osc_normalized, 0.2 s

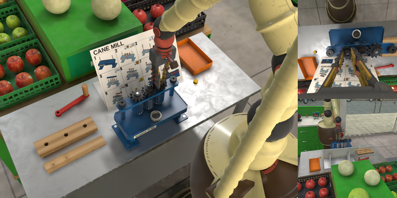R 483 59 246, 0 0 -100, 5 100 0, 26. Base. Camera -171 591 1233, 48 -36 -80, -56 -83 3

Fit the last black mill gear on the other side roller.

[-0.002, -0.003, -0.025, 0.000, 0.000, 0.000, 0.98, 0.000, 0.000, 0.000]
